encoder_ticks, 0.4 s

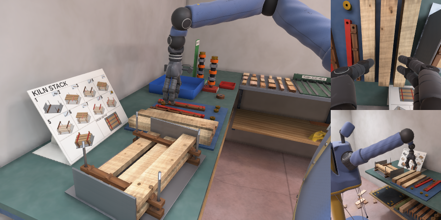R joints 121 35 -119 103 -75 22 48, 771 -212 1015, 0 0 -100, -28 96 0, 62, tips 0 -43 176, 15 42 178, -15 42 178. Torso joints 624. Base. Camera 193 617 1372, 55 -74 -39, -79 -61 5
3428,2446,693,3223,1199,2298,2598,62,0,-43,176,15,42,178,-15,42,178,624,0,0,2048

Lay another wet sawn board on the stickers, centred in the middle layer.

3431,2460,697,3248,1195,2295,2609,62,0,-43,176,15,41,178,-15,41,178,624,0,0,2048
